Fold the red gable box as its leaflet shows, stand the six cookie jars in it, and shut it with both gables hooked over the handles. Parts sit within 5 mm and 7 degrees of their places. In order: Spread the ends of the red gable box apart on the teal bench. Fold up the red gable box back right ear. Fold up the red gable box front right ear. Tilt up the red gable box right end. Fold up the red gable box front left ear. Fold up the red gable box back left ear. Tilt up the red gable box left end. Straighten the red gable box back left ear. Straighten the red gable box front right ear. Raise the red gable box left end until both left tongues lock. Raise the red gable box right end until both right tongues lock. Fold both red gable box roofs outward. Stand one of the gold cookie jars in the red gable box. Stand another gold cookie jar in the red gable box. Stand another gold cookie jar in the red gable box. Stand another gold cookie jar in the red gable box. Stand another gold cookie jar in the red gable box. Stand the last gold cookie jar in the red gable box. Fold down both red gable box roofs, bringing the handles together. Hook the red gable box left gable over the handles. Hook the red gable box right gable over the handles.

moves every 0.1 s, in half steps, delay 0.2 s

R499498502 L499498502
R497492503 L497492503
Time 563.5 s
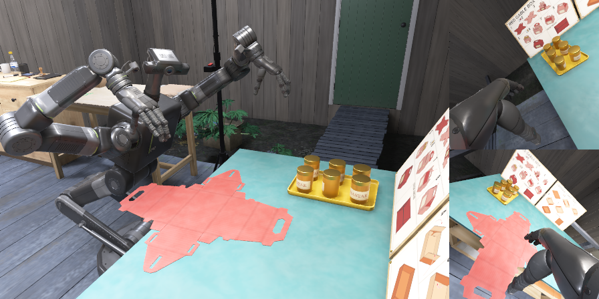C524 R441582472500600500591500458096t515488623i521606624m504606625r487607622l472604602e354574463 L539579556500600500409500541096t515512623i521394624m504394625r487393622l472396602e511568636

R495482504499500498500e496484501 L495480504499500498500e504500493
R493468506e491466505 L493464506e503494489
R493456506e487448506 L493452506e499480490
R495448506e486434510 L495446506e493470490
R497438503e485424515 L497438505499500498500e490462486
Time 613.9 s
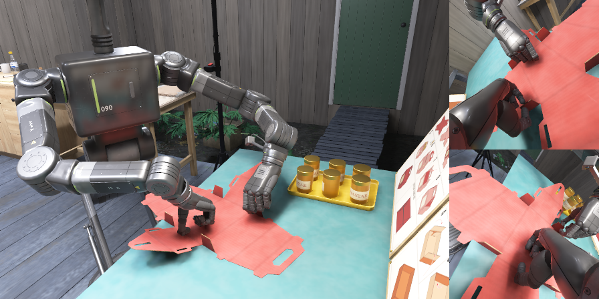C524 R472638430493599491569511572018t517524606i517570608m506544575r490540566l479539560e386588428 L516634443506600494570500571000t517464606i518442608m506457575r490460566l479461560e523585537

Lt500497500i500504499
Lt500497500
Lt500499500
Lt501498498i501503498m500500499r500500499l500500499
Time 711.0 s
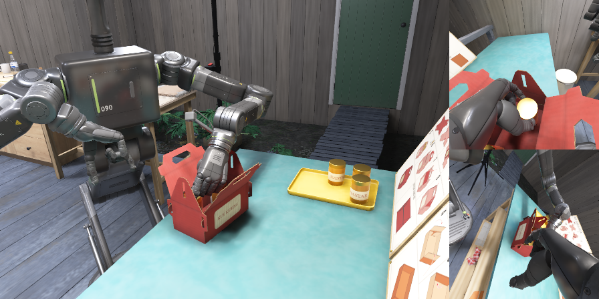C524 R427590428518597481573500569057t515498624i515596626m507544574r490541566l479539560e335576420 L473614436454589500500500600030t516484624i516425625m506455563r490457556l478459551e524579534

L485510500
L494506502
L499504502
L501502502
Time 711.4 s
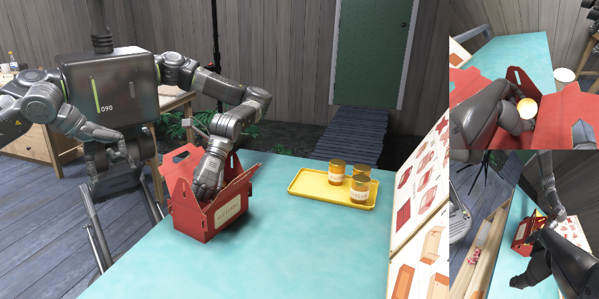C524 R427590428518597481573500569057t515498624i515596626m507544574r490541566l479539560e335576420 L470619436454589501502500600029t516484624i516425625m506455563r490457556l478459551e523581532

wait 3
Lt500493499i500507499
Lt501500500i500501500
L499496502t500501500i500499500
Lt500501500i500498500
Lt500501500i500498500
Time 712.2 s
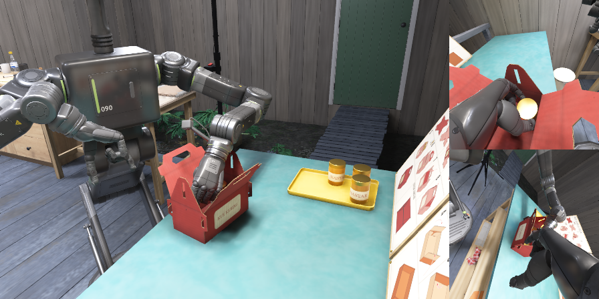C524 R427590428518597481573500569057t515498624i515596626m507544574r490541566l479539560e335576420 L470619436454589501502500600031t516485624i515424625m506455563r490457556l478459551e523581532

Lt500502500i500497500
Lt500503500i501496500
Lt500504500
Li500497500
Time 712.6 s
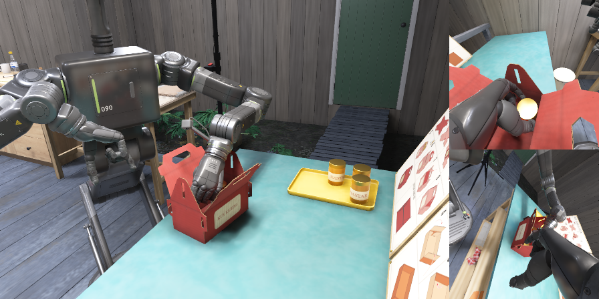C524 R427590428518597481573500569057t515498624i515596626m507544574r490541566l479539560e335576420 L470619436454589501502500600034t516487624i515422625m506455563r490457556l478459551e523581532

Li500498500
hold
Lt501503500
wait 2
L499492502
L499480504
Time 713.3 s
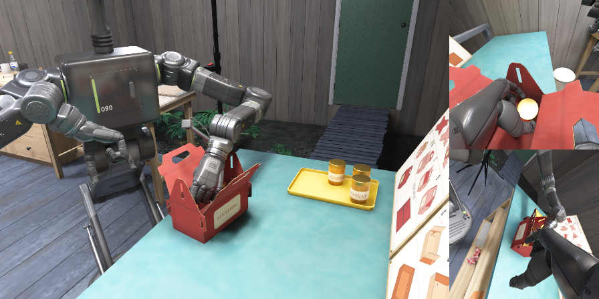C524 R427590428518597481573500569057t515498624i515596626m507544574r490541566l479539560e335576420 L470619436454589501502500600038t515490624i516419625m506455563r490457556l478459551e523581532

L510448505500498500500
L527406509500496500500t501501500i500501500
L540372518499496496500t501499500m500500501r500500501l500500501
L546360529500498492500t499497500i499500500m500501505r500502503l500501504
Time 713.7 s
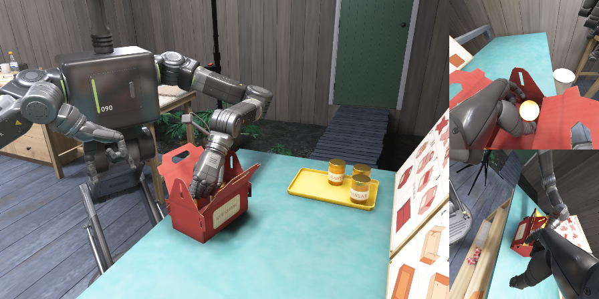C524 R427590428518597481573500569057t515498624i515596626m507544574r490541566l479539560e335576420 L471616436454589501501500600039t516491624i516419625m506455563r490457556l478459551e524580533

L557376546500506485500t499497500m500502507r500503504l500501503
L575404566498512480500m500502508r500503504l501502505e524440555
L591436584497516476500m500500506r500501506l501500503e523450581
L603460597499518473500m500500504l500499503
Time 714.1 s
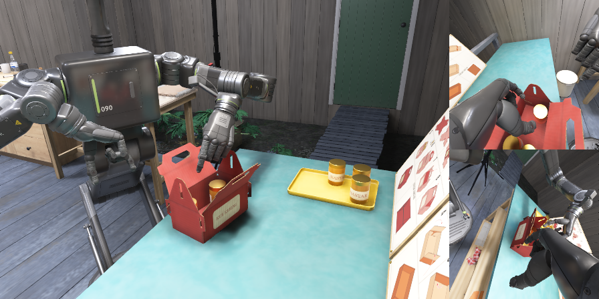C524 R427590428518597481573500569057t515498624i515596626m507544574r490541566l479539560e335576420 L481590442460592500501500600036t516489624i515419625m506457568r490460560l478460554e528568536

L607480598499518473500l500500502
L613490595497518474500m500500501r500500502
L617500583495516474500r500500501
L627508572494518473500l501500501
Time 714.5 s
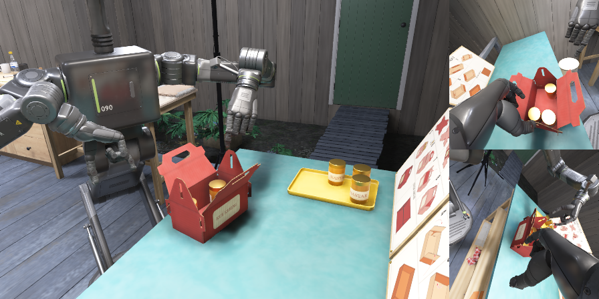C524 R427590428518597481573500569057t515498624i515596626m507544574r490541566l479539560e335576420 L499583458474597502511501599035t515488624i515419625m506457573r490460565l478460558e531561553

L631514558494518473500
L632518547492518471500l500501501
L636524538492518471500e495492533
L636528532491518469500
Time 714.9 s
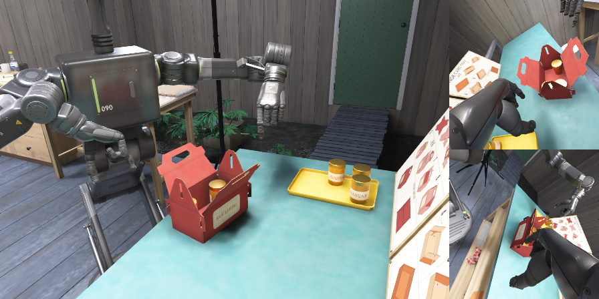C524 R427590428518597481573500569057t515498624i515596626m507544574r490541566l479539560e335576420 L526585473493600500524502597035t515488624i515419625m506457574r490460566l479460559e530559569

L639530527489520470500
L636534525490520472500
L636540523490518472500
L631548521490518472500
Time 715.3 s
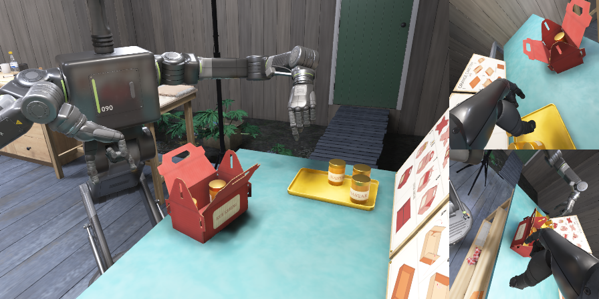C524 R427590428518597481573500569057t515498624i515596626m507544574r490541566l479539560e335576420 L553591479512599493536502593035t515488624i515419625m506457574r490460566l478461560e529558573

L613568517490516474500
L583596514494512479500
L548592507
L518556503498502494500
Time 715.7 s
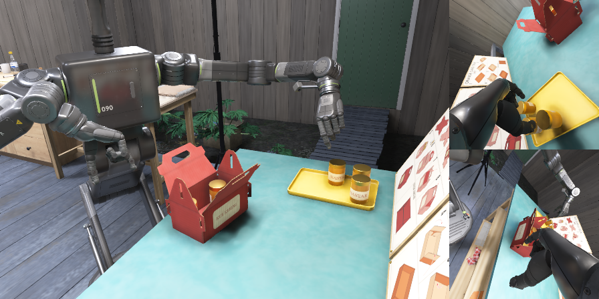C524 R428590428518597481573500569057t515498624i515596626m507544574r490541566l479539560e335576420 L575599483525596486546502589035t515488624i515419625m506457574r490460566l478461560e530562569

hold
hold
hold
L498498501
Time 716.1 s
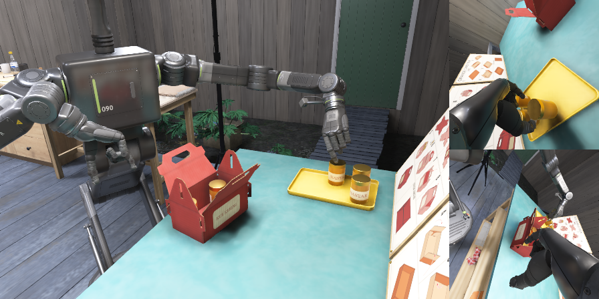C524 R428590428518597481573500569057t515498624i515596626m507544574r490541566l479539560e335576420 L582612484529594483548501588035t515488624i515419625m506457574r490460566l478461560e530566567

hold
L500504500t500503500i500497500
L500518500
L500530500t500502500
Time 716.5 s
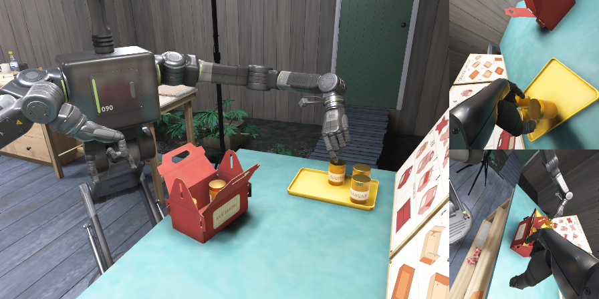C524 R428590428518597481573500569057t515498624i515596626m507544574r490541566l479539560e335576420 L582612484530594483548501588035t515488624i515419625m506457574r490460566l478461560e530566567

L498534499
L498524499e499502498
hold
hold
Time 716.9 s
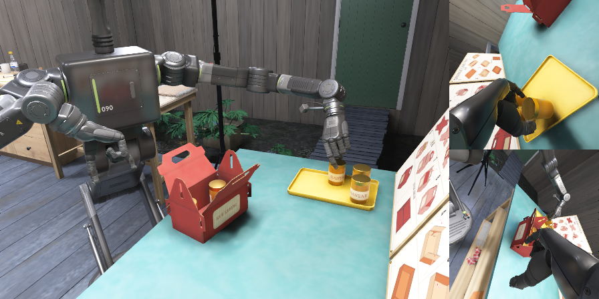C524 R428590428518597481573500569057t515498624i515596626m507544574r490541566l479539560e335576420 L583618484529594483548501588039t515491624i515416625m506457574r490460566l478461560e529568566

hold
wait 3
L496494499
hold
hold
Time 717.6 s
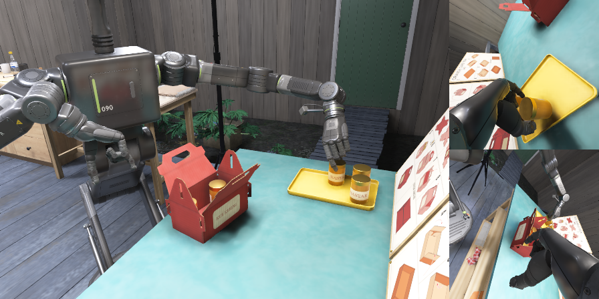C524 R428590428518597481573500569057t515498624i515596626m507544574r490541566l479539560e335576420 L583619484530594483548501588039t515491624i515416625m506457574r490460566l478461560e529568566

hold
Lt500497500i500503500
Lt500494500i500505500
Li500505500
Lt500496500i500505500
Lt500497500i500505500
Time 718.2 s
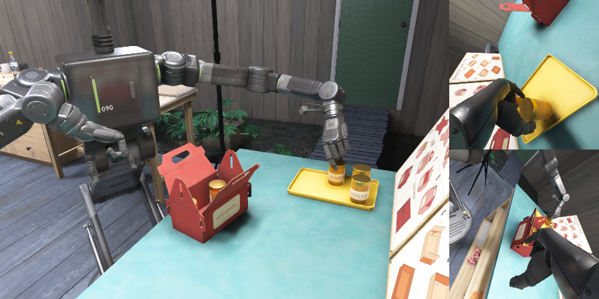C524 R428590428518597481573500569057t515498624i515596626m507544574r490541566l479539560e335576420 L582618483530594483548501588035t515488624i515419625m506457574r490460566l478461560e529568566

Lt500497500i500505500
Lt500498500i500503500
Lt500493499i501507499m500500498r500499498l501499498
Lt501487498i502512498m500500497r500500497
Lm500500497r500500497l501499497
Lt501486498i501514498m500500497r500500497
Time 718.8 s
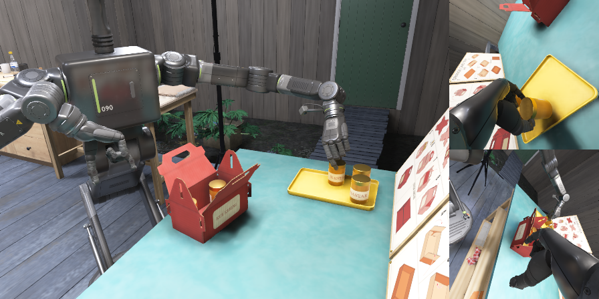C524 R428590428518597481573500569057t515498624i515596626m507544574r490541566l479539560e335576420 L582618483530594483548501588029t515485624i515424625m506457573r490460565l479461558e529568566

Lm500500497r500500497l500500498
Lm500500497r500500497l500500498
Lm500500497r500500497l500500498
hold
Lm500500497r500499497l500499498
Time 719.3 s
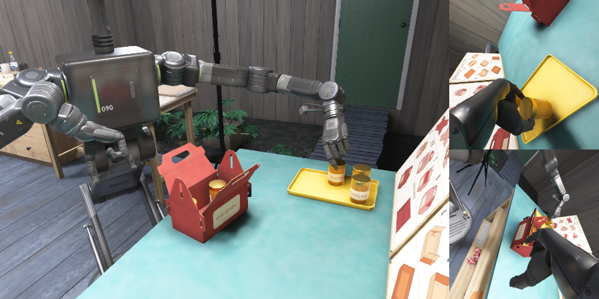C524 R428590428518597481573500569057t515498624i515596626m507544574r490541566l479539560e335576420 L582618483530594483548501588028t515484624i515424626m506456568r490460561l479460555e529568566

L496486501
L496468501
L496432501m500499498r499499499l500499498
L494392500
L479366498499504498500
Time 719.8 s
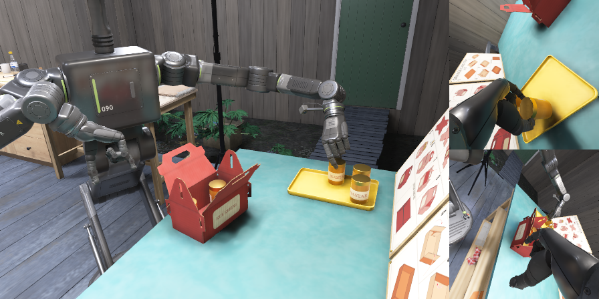C524 R428590428518597481573500569057t515498624i515596626m507544574r490541566l479539560e335576420 L582618484529594483548500588028t515484624i515424626m506456565r490459557l478459553e529567567

L453366495500510500500r500498499
L421386492502516499500
L395408489502520499500
L375426486500524500500e497478526
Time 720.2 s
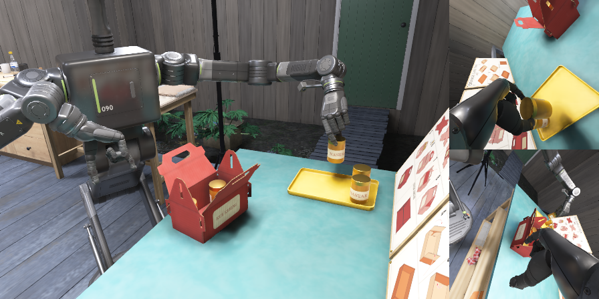C524 R428590428518597481573500569057t515498624i515596626m507544574r490541566l479539560e335576420 L580598483530594483549501587029t515484624i515424626m506455563r490458556l478458551e530561568

L366442484501526502500e497482520
L364452483501528502500
L361456480501530502500
L360460476499528502500
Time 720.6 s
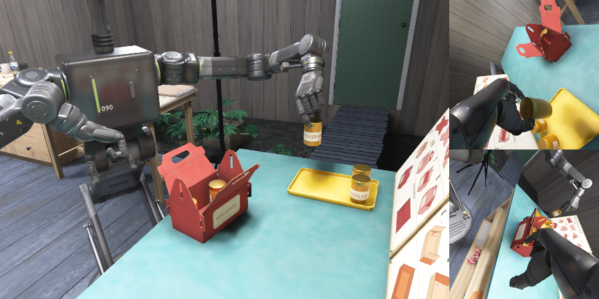C524 R428590428518597481573500569057t515498624i515596626m507544574r490541566l479539560e335576420 L557580480527594479562500578029t515484624i515424626m506455563r490457556l478458551e530557573

L360464469499528502500
L359468459501528502500
L365472451500530500500e509498431
L370480438500530500500e508500410
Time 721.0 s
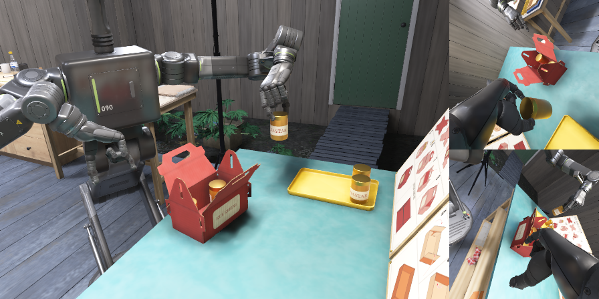C524 R428590428518597481573500569057t515498624i515596626m507544574r490541566l479539560e335576420 L535574476523594475574500567029t515484624i515424626m506455563r490457556l478458551e530556570

L378486425498528501500e502500399
L385496412501526502500
L395506403501524502500
L407528402500524500500
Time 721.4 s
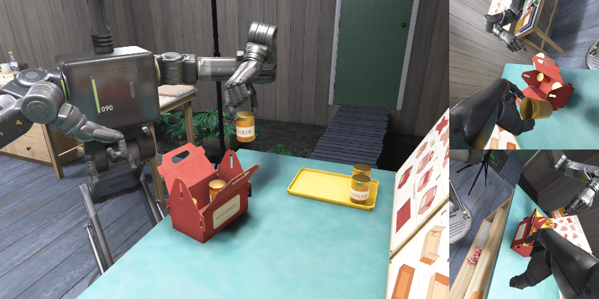C524 R427590428518597481573500569057t515498624i515596626m507544574r490541566l479539560e335576420 L510569465518594471585499552029t515484624i515424626m506455563r490457556l478458551e532557555

L420550402498524501500
L436580414498524501500
L457606431498522501500e473548441
L479598454498516501500e480542466
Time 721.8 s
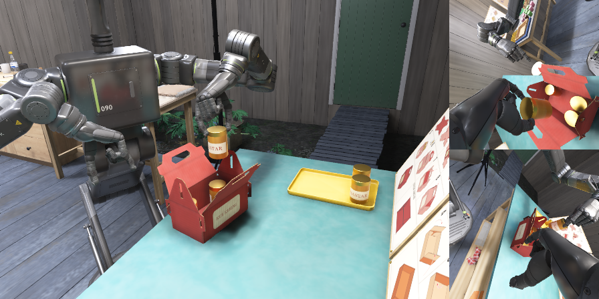C524 R427590428518597481573500569057t515498624i515596626m507544574r490541566l479539560e335576420 L489574444512594469593500536029t515484624i515424626m506455563r490457556l478458551e528559531

L494558479
L499516496
hold
hold
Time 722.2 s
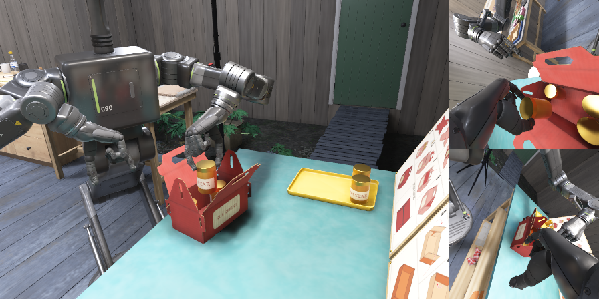C524 R427590428518597481573500569057t515498624i515596626m507544574r490541566l479539560e335576420 L483591434508594468597500525029t515484624i515424626m506455563r490457556l478458551e524567523

hold
hold
L502498501
L503500503
hold
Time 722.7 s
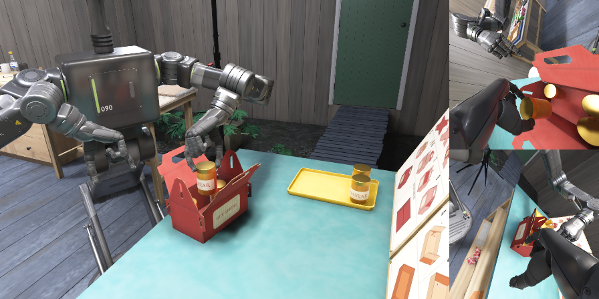C524 R427590428518597481573500569057t515498624i515596626m507544574r490541566l479539560e335576420 L483591434508594467597500525029t515484624i515424626m506455563r490457556l478458551e524567523

L501498502
hold
hold
L500536500
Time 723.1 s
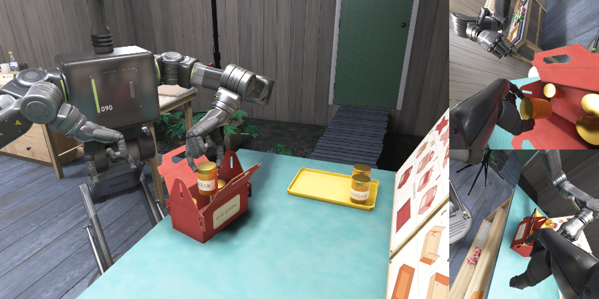C524 R427590428518597481573500569057t515498624i515596626m507544574r490541566l479539560e335576420 L483591434508594467597500525029t515484624i515424626m506455563r490457556l478458551e524567523

L499572498
L493596490500502500500
L484586482
L481570478
